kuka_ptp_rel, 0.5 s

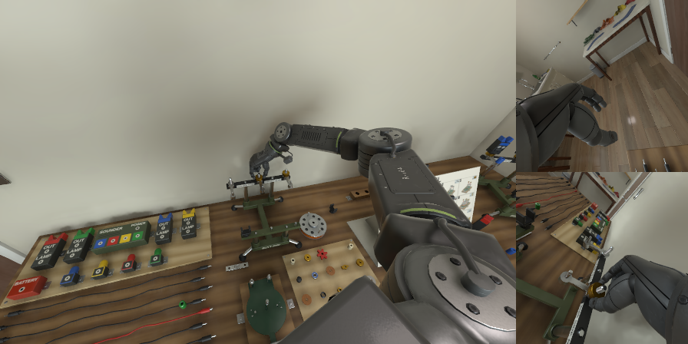R joints 80 54 -99 67 127 -52 -68, 582 -313 1019, 0 0 -100, 45 89 0, 14, tips 12 20 105, 12 57 106, 5 37 62, -8 34 55, -18 33 50. L joints 108 71 -126 61 66 -74 91, 469 685 1109, -1 0 -100, 8 -100 0, 44, tips 12 -11 105, 20 -67 105, 6 -68 105, -8 -34 55, -18 -33 50. Torso joints 865. Base. Head -30 43. Camera 125 -41 1541, 63 -37 -68, -51 -86 0

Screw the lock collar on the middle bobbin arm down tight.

R: PTP_REL {A1 11.75, A2 4.74, A3 -18.12, A4 17.56, A5 -25.36, A6 23.50, A7 55.17}
R: GRIP(0.1)
R: SET_thumb({thumb_x 3.8, thumb_y 20.3, thumb_z -8.5})
R: SET_index({index_x 3.7, index_y -19.8, index_z -9.0})
R: SET_middle({middle_x 0.1, middle_y 0.2, middle_z -3.5})
R: SET_ring({ring_x 0.1, ring_y -0.1, ring_z -2.9})
R: SET_little({little_x 0.8, little_y 0.5, little_z -2.5})
L: PTP_REL {A1 -0.30, A2 0.01, A3 -0.06, A4 -0.01, A5 0.06, A6 0.31, A7 0.19}
L: GRIP(44.4)
SET_torso({t1 2.4})
